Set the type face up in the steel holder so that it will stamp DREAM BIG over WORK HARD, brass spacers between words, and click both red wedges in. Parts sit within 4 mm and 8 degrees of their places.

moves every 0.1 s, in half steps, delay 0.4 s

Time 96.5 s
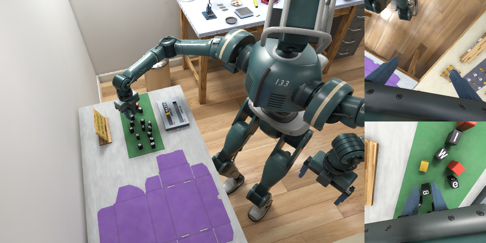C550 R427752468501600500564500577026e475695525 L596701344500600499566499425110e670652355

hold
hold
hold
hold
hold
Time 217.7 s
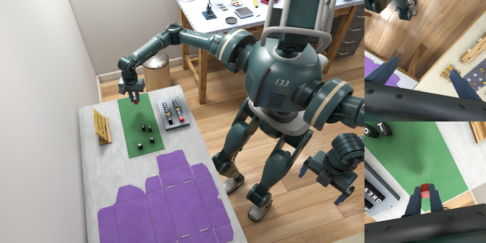C550 R432741483500600499400500507017e482687540 L596701344500600499566499425110e670652355

R605502431501476498500
R601500431500476500500
R590500440500478500500
R573500451501482498500
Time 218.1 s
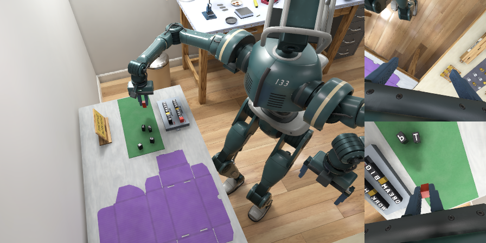C550 R446740474500600499400500495017e482687541 L596701344500600499566499425110e670652355

R550504467499488497500
R529512481498494499500
R513528491
R506540496
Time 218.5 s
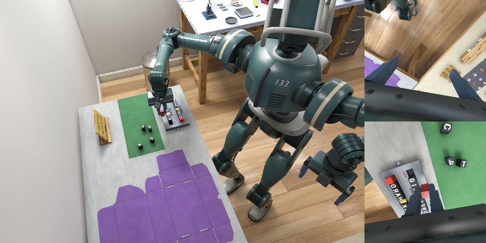C550 R468740460500600500403500477017e479690534 L596701344500600499566499425110e670652355

R500530500
hold
hold
hold
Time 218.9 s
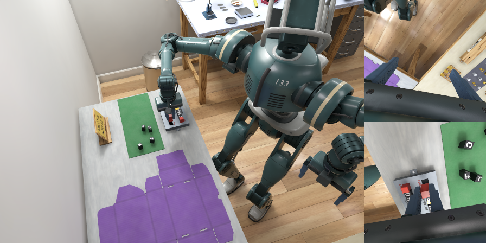C550 R476743455501600500404500472017e477693530 L596701344500600499566499425110e670652355

R499502502500498500500
R499506502
R499510502
R500512500
R500512500
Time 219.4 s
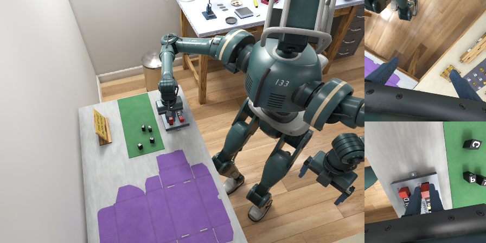C550 R476747455501600500404501472017e477694530 L596701344500600499566499425110e670652355

R500512500
R500512500
R500512500
R500514500
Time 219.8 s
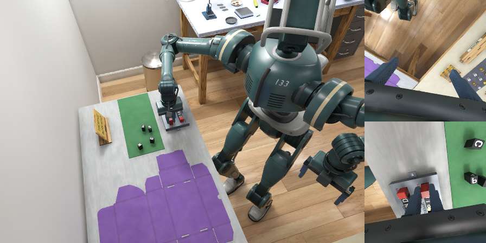C550 R476749455501600500404501471017e477695531 L596701344500600499566499425110e670652355

R500516500
R500520500
R500526500
R500528500
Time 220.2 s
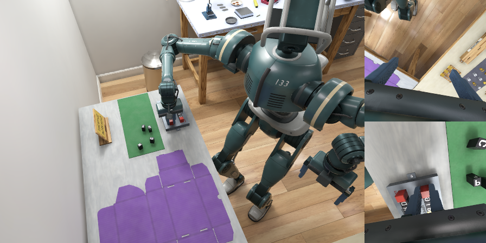C550 R476751455501600500404500471017e478695531 L596701344500600499566499425110e670652355

R500528500
hold
hold
R500520500
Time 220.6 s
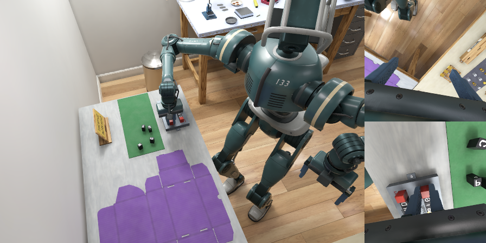C550 R476751455500600500404500471017e478695530 L596701344500600499566499425110e670652355

R500510500
R500504500
R500496500
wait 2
R500498500
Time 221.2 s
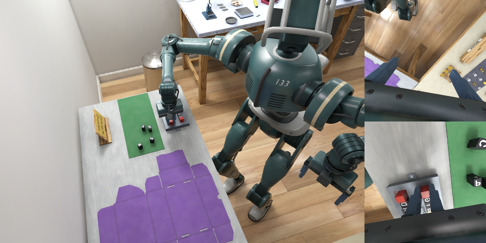C550 R476751455500600500404500471017e478696530 L596701344500600499566499425110e670652355

hold
R500500500
hold
hold
R500500500500500500510
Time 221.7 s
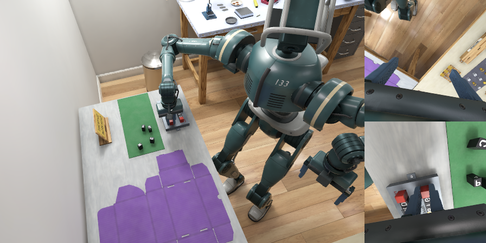C550 R476751455500600500404500471017e478695531 L596700344500600499566499425110e670652355

R500500500500500500509
hold
hold
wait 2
R500478500500500500540
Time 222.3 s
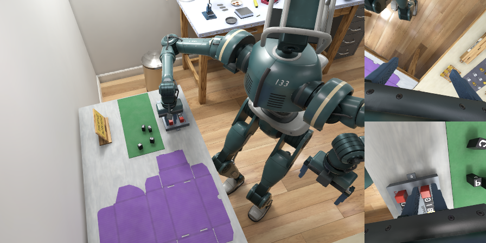C550 R476751455500600499404500471026e478695531 L596700344500600499566499425110e670652355

R500454500500500500540
R502436501500500500540
R504426504501500498540
R511426510500500500540
R514430516500500500540
R519444520502500501533
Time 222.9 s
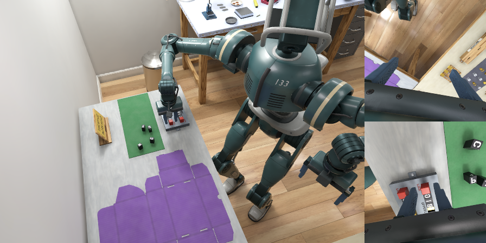C550 R476746455500600500404500471040e477694531 L596700344500600499566499425110e670652355

R518460522
R513474515
R509484509
hold
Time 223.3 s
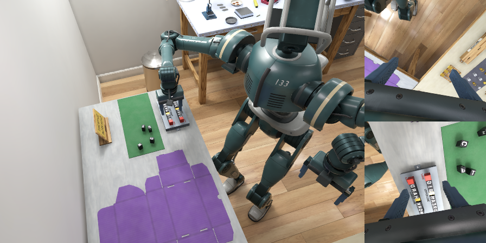C550 R478730457500600499404500471076e477690531 L596701344500600499566499425110e670652355

hold
hold
R499500502
hold
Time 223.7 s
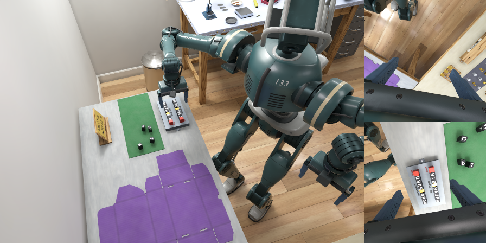C550 R481724461500600500404500471100e478687534 L596701344500600499566499425110e670652355

R500500500
hold
hold
hold
hold
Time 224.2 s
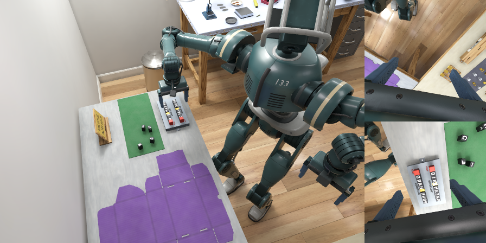C550 R481724461500600500404500471100e478687534 L596701344500600499566499425110e670652355

hold
hold
hold
hold
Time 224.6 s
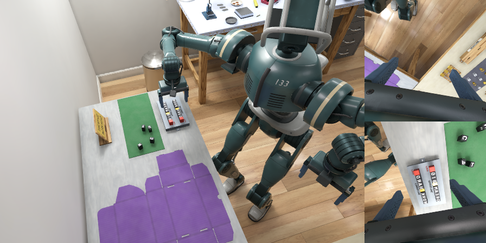C550 R481724461500600500404500471100e478687534 L596701344500600499566499425110e670652355

hold
hold
